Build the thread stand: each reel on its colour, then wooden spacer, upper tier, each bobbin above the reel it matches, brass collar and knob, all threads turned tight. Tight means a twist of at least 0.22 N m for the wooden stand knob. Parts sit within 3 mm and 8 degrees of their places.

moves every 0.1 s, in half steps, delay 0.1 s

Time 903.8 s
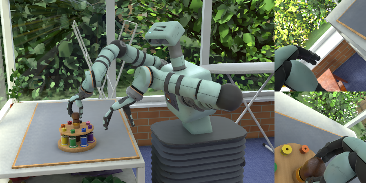C515 R433626604500600500417500556033t512516604i520561605m505561605e477557660 L487611534500600500597500525080t513510603i518411604m503410605e579578514

R501496503500508500500t501500500i500501500m499500500
Rt501499500i500501500m500501500
R502496501502494501500t501499500i500502500m500502500
R502496501500472500500t501498500i500503500m500503500
R503498503500448500500t501497500i500503500m500503500
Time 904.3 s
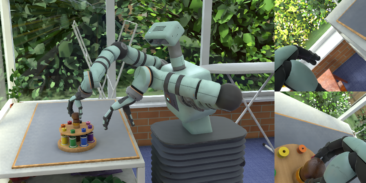C515 R432625604499600500419499559037t512513604i520563605m505563605e478559656 L487611534500600500597500525080t513510603i518411604m503410605e579578514

R502498505500424500500
R501498503501406498500t500499500i500502500m500502500
R503496503499398497500
R503496503498398499500t500501500e453528596
R501498503498398499500
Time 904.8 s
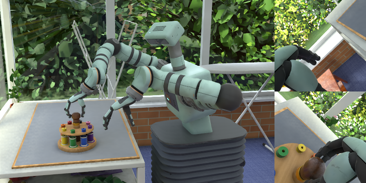C515 R433625604500600500402500482043t512511605i520566605m505566605e469557677 L487611534500600500597500525080t513510603i518411604m503410605e579578514

R501498503500398500500
R501498503500398500500
R499498502499398497500
R499498504499398497500
R499498504498402499500t500503500i500497500m501497500
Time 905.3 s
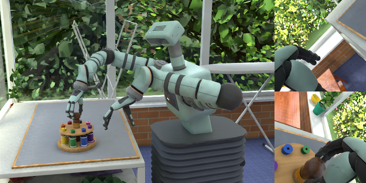C515 R433625604500600501460501408042t512512604i520566605m505566605e459572696 L487611534500600500597500525080t513510603i518411604m503410605e579578514

R501498503498414499500t500505500i500495500m501495500
R502500501499434497500t500505500m500495500
R504500501498464499500t500505500i500495500m500495500
R503498503500492500500i499498500m500498499
R502498505500524500500t501516497i499494499m500494498
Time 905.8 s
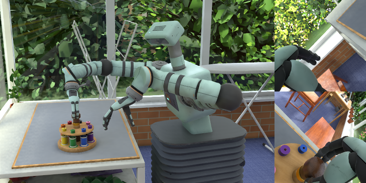C515 R433625604501600500518499402035t512515605i521562605m505562606e457587693 L487611534500600500597500525080t513510603i518411604m503410605e579578514

R502498505500554500500t502526493i498489498m500489496
R501498503502578501500t503528492i498487497m499487496e508438520
R501498503500596500500i498486497m499485496
R501496503499602502500t504525493m499487496
R502498501500602500500t503523493i499488497
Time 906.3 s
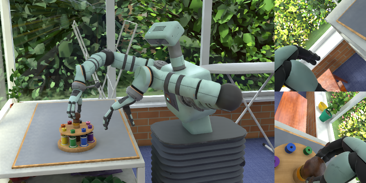C515 R433626604500600500454501411032t512517605i520562605m505561605e459574697 L487611534500600500597500525080t513510603i518411604m503410605e579578514

R501498503498604499500t503521494m500489496
R501498503498604499500t503519495i499490498m500490497
R501496503500604500500t503518495i499491498m500491497
R501496503502604501500t502518496i499492499m500492498
R502496501502604501500t502518496
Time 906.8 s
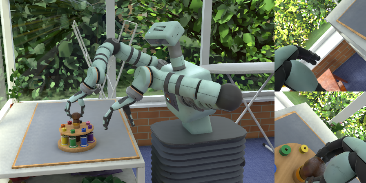C515 R433626604501600499401501489033t512516604i520561605m505560605e468557680 L487611534500600500597500525080t513510603i518411604m503410605e579578514

R502496501499602502500
R501496503499588502500
R502496501500566500500
R502496501501536498500t503517496i499494498m500494498
R504496501501512498500t504516497
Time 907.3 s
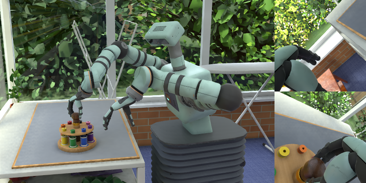C515 R432626604499600500422499563033t510515604i520560605m505560605e479558657 L487611534500600500597500525080t513510603i518411604m503410605e579578514

Ri499495499
Rt504517497i499494499
Rt503514497i499495499m500495498
R501496503500498500500t501504500i500498500m500498500
R501496503500494500500t500499500i500500499m500499500
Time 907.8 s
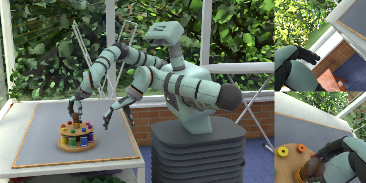C515 R433626604500600500423500564033t511516604i520561605m505561605e479559655 L487611534500600500597500525080t513510603i518411604m503410605e579578514

Rt500498500i500501500m500501500
R501498503498494499500t500498500i500502500m500502500
R501498503498474499500t500498500i500503500m500503500
R503498503500448500500t500497500i500503500m500504500
R503498503500424500500
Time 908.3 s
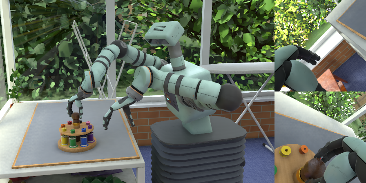C515 R432626604500600500414500551039t511512605i520564605m505564606e478558658 L487611534500600500597500525080t513510603i518411604m503410605e579578514

R503498503500406500500t501499500i500502500
R501496503500400500500t501501500
R501496503499398497500
R501498503499398497500t501501500
R501498504498398499500m501500500
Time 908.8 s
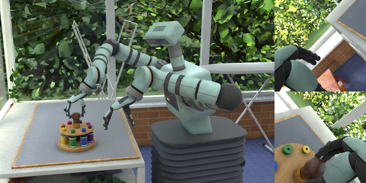C515 R433626604500600500407501463042t512511605i520566605m505566606e466558682 L487611534500600500597500525080t513510603i518411604m503410605e579578514

R501498504500398500500
R501498503500398500500
R499498502499398497500
R499498502499400497500t501503500i500497500m500496500
R501498503496416499500t501505500i500495500m500494500
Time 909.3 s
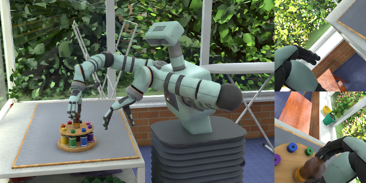C515 R433626604500600501479501402042t512512605i520566605m506566606e458577697 L487611534500600500597500525080t513510603i518411604m503410605e579578514

R501498503498436499500
R501498503500464500500t500505500i500495500m500498500
R503498503500492500500i499498500m500497499
R503498503500524500500t500515497i499493499m499492497
R502498505500552500500t501520495i498491498m499489496
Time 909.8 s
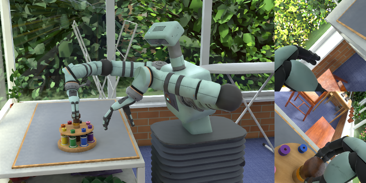C515 R432626604500600500515500401035t513515605i520562605m506562606e457587693 L487611534500600500597500525080t513510603i518411604m503410605e579578514

R502498505500578500500m500490497e508440524
R501498503500596500500t503520495i499490498m500489497
R501496503500602500500t503521495i499489498m500488497
R504496501500604500500t503522494i499488497m500487496
R504498501499604502500t503523494
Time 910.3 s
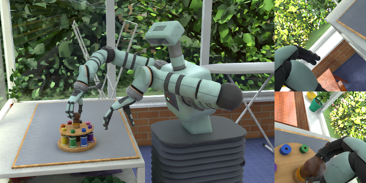C515 R433626604501600500438501422032t512517604i520562605m505561605e460570695 L487611534500600500597500525080t513510603i518411604m503410605e579578514

R501498503499604502500t503521494i498489498m500488496
R501496503499604502500t503520495i498490498
R502496501502604501500i498491498m499489497
R502496501502604501500t503519495m499490497
R501496503501602503500i499492498
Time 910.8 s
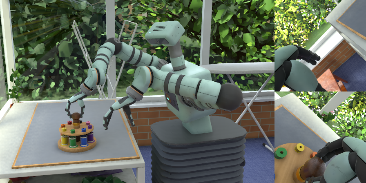C515 R433626604501600499400501510032t512516604i520561605m505561605e470556674 L487611534500600500597500525080t513510603i518411604m503410605e579578514

R501496503501586503500t503518496
R502496501502566501500t502514497i499494499m500494498
R502496501500534500500t501505500i500498500m500498500
Rt500499500i500501500m500501500
R501496503500498500500t501499500i500501500m500501500
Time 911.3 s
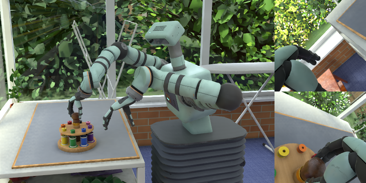C515 R432626604500600499423500563034t511515605i520561605m505561606e479559656 L487611534500600500597500525080t513510603i518411604m503410605e579577514

R504496501500494500500t501499500i500502500m500502500
R504496501500472500500t501498500i500503500m500502500
R501496503500448500500t501497500i500504500m500504500
R501498504500424500500
R501498504500406500500i500501500
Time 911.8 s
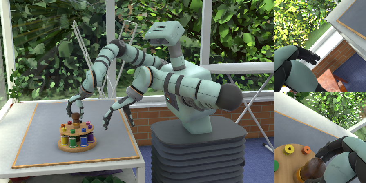C515 R432626604500600500408500538041t512512605i520565605m505565606e476557661 L487611534500600500597500525080t513510603i518411604m503410605e579577514

R503498503500400500500t501500500
R503496503498398499500t500501500
R501496503499398497500
R501498504500398500500t500501500i500501500
R501498504498398499500
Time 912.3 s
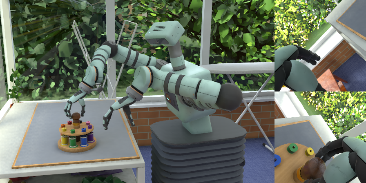C515 R433626604500600501416501446042t512512605i520566605m505567606e464562687 L487611534500600500597500525080t513510603i518411604m503410605e579578514

R499498502499398497500
R499498504498398499500
R499500502498402499500t500503500i500497500m500497500
R501500503499416497500t500505500i500495500m500494500
R501498503499434497500t500505500
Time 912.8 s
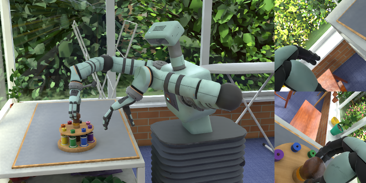C515 R432626604500600500495500400040t512513605i520565605m505565606e457581696 L487611534500600500597500525080t513510603i518411604m503410605e579578514

R501498503500462500500t500505500i500495500m500495500
R503498503499492502500i500498500m500497499
R503498503500526500500t501514497i499493499m500493498
R503498503500554500500t502522494i499490498m500490496e502466524
R503498503500578500500t503523493
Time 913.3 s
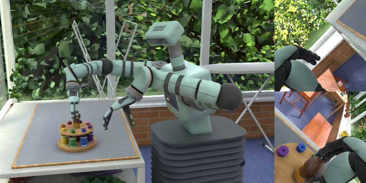C515 R432626604501600500504500400033t512516605i520562605m505561606e457586694 L487611534500600500597500525080t513510603i518411604m503410605e579578514

R503498503500594500500t503522494i499490498m500489496
R504498501500602500500t504523493i498489497
R504498501500604500500t504521494
R502496501499604502500t504520495i498490498m500490497
R502496501499604502500i499491498
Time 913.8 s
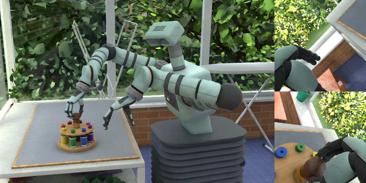C515 R433626604501600500423501436032t512517604i520562605m505561605e461566693 L487611534500600500597500525080t513510603i518411604m503410605e579578514

R502496501500604500500t504520495m500491497e542458402
R502496501502604501500t503519495
R500496500501604503500
R500496500501602503500
R501496503502586501500
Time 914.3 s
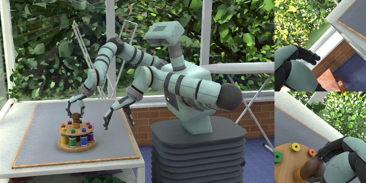C515 R433626604501600499402501519033t511516604i520561605m505561605e473555669 L487611534500600500597500525080t513510603i518411604m503410605e579578514

R502496501502566501500
R502496501501536503500t505520496
R501496503499512502500
R501496503500502500500
hold
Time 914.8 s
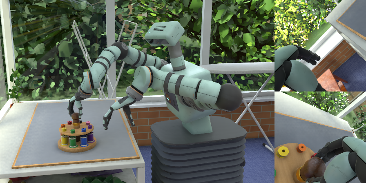C515 R433626604499600499424500565033t511516604i520561605m505561605e479559656 L487611534500600500597500525080t513510603i518411604m503410605e579578514

Rt504515497i499494499m500494498
R499496502500498500500t501505500i500498500m500498500
R499496502500494500500t500499500i500501500m500501500
Rt500499500i500501500m500501500
R502496501500494500500t500499500i500502500m500502500
R502498501500474500500t500498500i500503500m500503500
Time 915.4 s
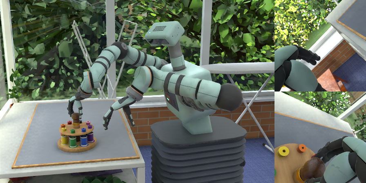C515 R432626604500600500422500563036t511514605i520562605m505562605e479559656 L487611534500600500597500525080t513510603i518411604m503410605e579578514

R503498503500448500500t500497500i500504500m500504500
R502496505500424500500i500502500
R502496505500406500500t501499500
R501496503500400500500
R501498503501398498500t502501500i500501500
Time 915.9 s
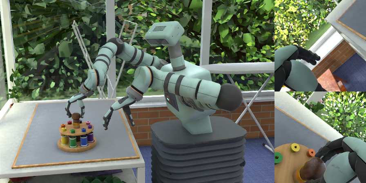C515 R433626604500600500401500511043t511511605i520566605m505566605e472556671 L487611534500600500597500525080t513510603i518411604m503410605e579578514

R501498503499398497500
R501498503498398499500
R501498504498398499500
R501498504498398499500
R499498502498398499500
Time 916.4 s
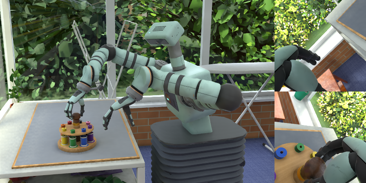C515 R433626604500600501435501424042t513512605i520566605m505566605e460568694 L487611534500600500597500525080t513510603i518411604m503410605e579578514

R499498502499400497500t500503500i500498500m500497500
R499498502499414497500t500505500i500495500m500495500
R501498503498434499500t500505500
R503498503499464502500t500505500i500496500m500495500
R503498503500494500500t500504499i499499500m500498499
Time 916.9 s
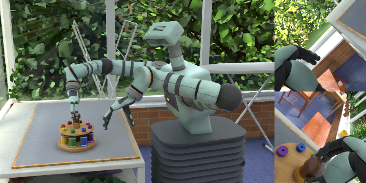C515 R432626604501600500514500401036t513515605i521563605m505563605e457586693 L487611534500600500597500525080t513510603i518411604m503410605e579578514

R503498503500526500500t501515497i499494499m500494498
R503498503500552500500t502525493i498489498m500489496
R501498503500578500500t503528491i499487497m500487496e507444522
R501498503500596500500t503528491i498486497m500486496
R504496501500602500500t503527491
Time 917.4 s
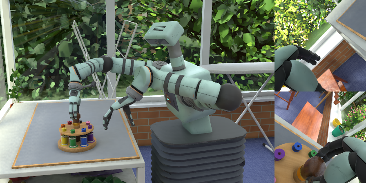C515 R433626604501600500481500402032t512517604i520562605m505562605e457580697 L487611534500600500597500525080t513510603i518411604m503410605e579578514

R502498501500602500500t503525492
R502498501500602500500t504524493i499488497m500487496
R501496503500604500500t504522494i499489498m500489497
R501496503500604500500t503520495i499490498m500490497e544454403
R502498501502606501500t503519495i498491498m500491497
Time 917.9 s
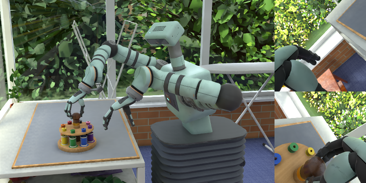C515 R433626604501600499408501460032t512517604i521562605m505561605e465560685 L487611534500600500597500525080t513510603i518411604m503410605e579578514

R500496500502604501500t502518496i499492499m500492498
R500496500501602503500t502518496
R501496503501586503500t503518496i499493499m500493498
R502496501500566500500t503514497i499496499m500495498
R502498501501534498500t501505499i500499499m500498499
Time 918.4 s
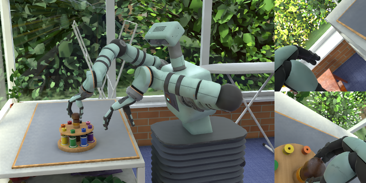C515 R432626604499600500414499551033t511515605i520561605m505561605e477557660 L487611534500600500597500525080t513510603i518411604m503410605e579578514

Rt501500500i500501500m500501500
R503496503500498500500t501499500i500501500m500501500
R504498501500494500500t501499500i500502500m500502500e492508505
R504498501501474498500t501498500i500503500m500503500
R503498503501448498500t501496500i500504500m500504500
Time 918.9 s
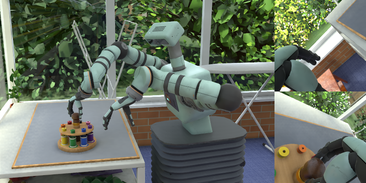C515 R432626604499600500421499561037t511513604i520562605m505562605e478559657 L487611534500600500597500525080t513510603i518411604m503410605e579578514

R503498503500422500500t501497500i500503500
R503496503498406499500t501499500
R501496503499400497500t501501500
R501498503501398498500
R501498503500398500500e456546586
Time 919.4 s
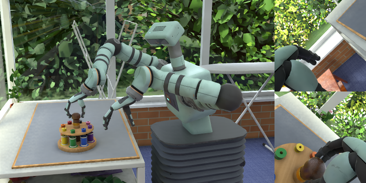C515 R433626604500600500400500492043t512511604i520566605m505566605e468558677 L487611534500600500597500525080t513510603i518411604m503410605e579578514

R501498503498398499500t500501500
R501498503499398497500
R501498504499398497500
R499498504498398499500
R499498502498400499500t500503500i500497500m500497500
